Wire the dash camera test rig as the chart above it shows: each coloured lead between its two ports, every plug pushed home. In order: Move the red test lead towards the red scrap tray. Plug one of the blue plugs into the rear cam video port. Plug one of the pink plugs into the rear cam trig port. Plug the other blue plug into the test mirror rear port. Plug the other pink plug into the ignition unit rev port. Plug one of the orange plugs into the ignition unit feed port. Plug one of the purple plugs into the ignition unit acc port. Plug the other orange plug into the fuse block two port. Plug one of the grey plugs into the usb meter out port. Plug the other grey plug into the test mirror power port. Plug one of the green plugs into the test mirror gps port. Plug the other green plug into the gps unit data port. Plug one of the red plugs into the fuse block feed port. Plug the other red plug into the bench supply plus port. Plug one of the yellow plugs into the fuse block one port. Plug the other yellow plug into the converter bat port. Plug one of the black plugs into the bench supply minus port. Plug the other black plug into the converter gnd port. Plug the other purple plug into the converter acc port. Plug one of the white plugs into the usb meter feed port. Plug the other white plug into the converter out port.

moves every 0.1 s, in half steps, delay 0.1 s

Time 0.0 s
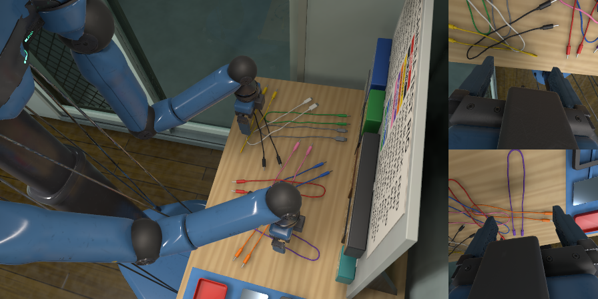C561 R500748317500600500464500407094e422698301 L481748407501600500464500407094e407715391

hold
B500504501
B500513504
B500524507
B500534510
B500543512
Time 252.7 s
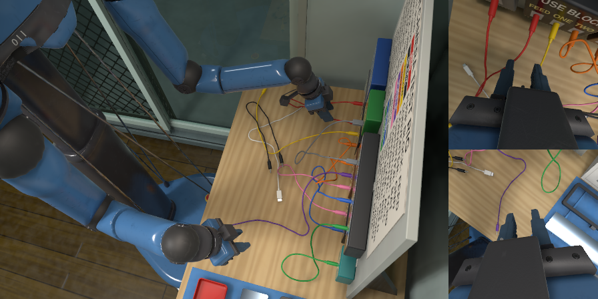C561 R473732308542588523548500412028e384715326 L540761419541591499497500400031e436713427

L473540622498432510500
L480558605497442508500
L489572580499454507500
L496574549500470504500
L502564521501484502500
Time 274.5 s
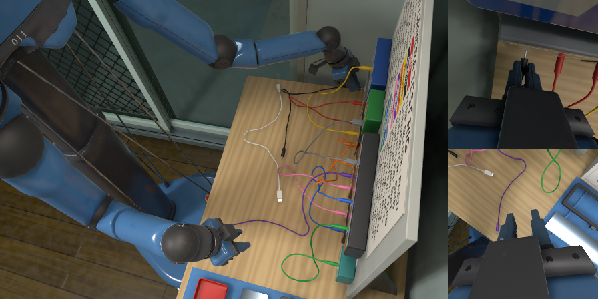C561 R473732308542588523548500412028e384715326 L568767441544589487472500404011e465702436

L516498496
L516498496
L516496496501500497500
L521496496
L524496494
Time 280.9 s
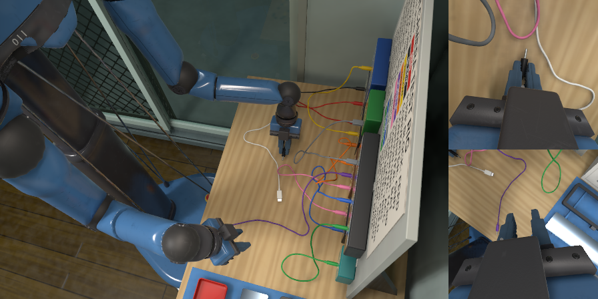C561 R474732308542588523548500412028e384715326 L505787397491594467403499525011e433714426

L497430508500490500500
L494418519500480500500
L490414532500466500500
L489418544502454499500
L490418559503442501500
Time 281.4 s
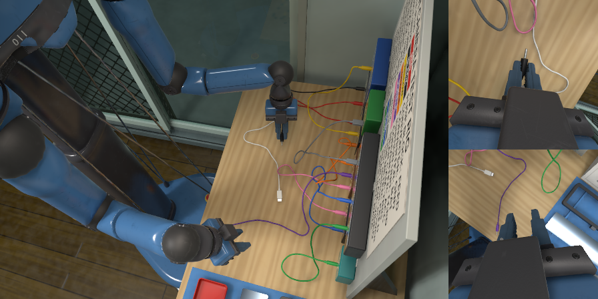C561 R474732308542588523548500413028e384715326 L503765404501594467400501500011e423715428

L495414573501432502500
L505416583500430500500
L515420591500430500500
L524424595498430501500
L534428597497432499500
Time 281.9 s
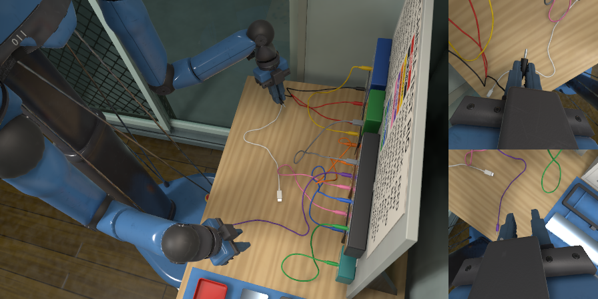C561 R473732308542588523548500412028e384715326 L505743427521594473421500439010e420715429

L549436596499436498500
L565444590499438498500
L588460574499448498500
L606478553499460498500
L617494530500472500500
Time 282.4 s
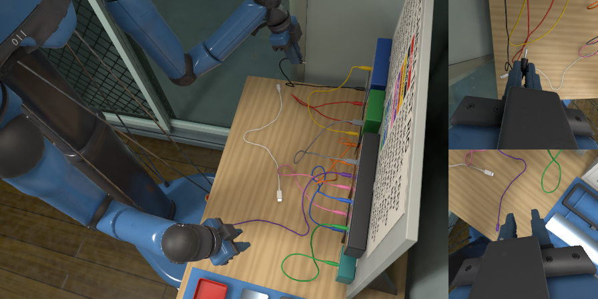C561 R473732308542588523548500412028e384715326 L525730448533593485461499408010e439712435

L621502512502480499500
L614506499503488501500
L605506491503494501500
L591504485502496499500
L573504480
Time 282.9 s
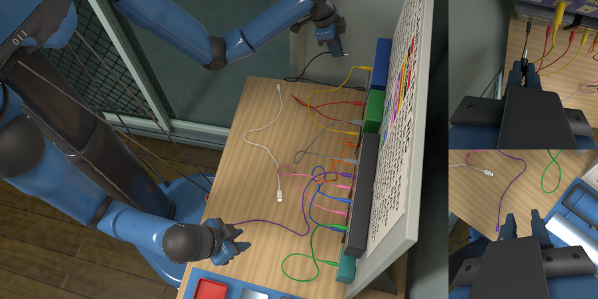C561 R474732308542588523548500412028e384715326 L555731448532594490471500404010e462703438

L555504481500500500500
L542504485
L530502489
L520500492
L511500495
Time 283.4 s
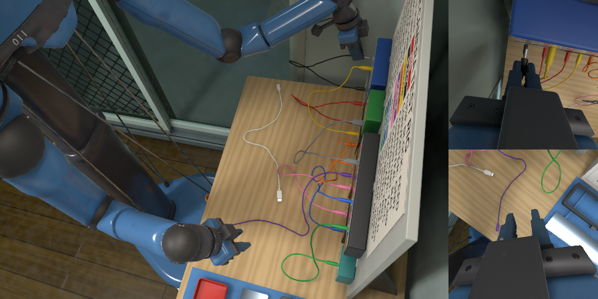C561 R474732308542588523548500412028e384715326 L566732444532594490472500404010e471697437

hold
hold
hold
hold
L500500500
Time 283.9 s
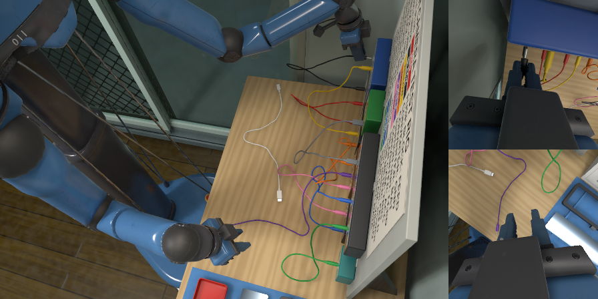C561 R473732308542588523548500412028e384715326 L567732444533594490471500404010e471697437

L502500499
L506500499
L510500497
L510498497
L512498496
